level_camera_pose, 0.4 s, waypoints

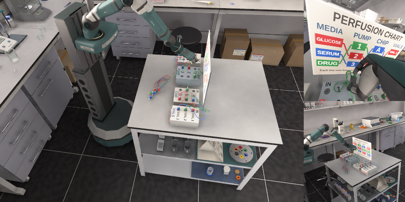R 242 970 1181, 35 90 26, 74 -10 -66, 2, tips 16 34 107, 19 56 108, 6 45 63. Base. Camera 1173, -4 76 65, 100 5 0
R561743545535590526574490434002t500500500i500500500m500500500 B500500500

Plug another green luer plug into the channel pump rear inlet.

R568752557556574537564491424000t502517489i504483487
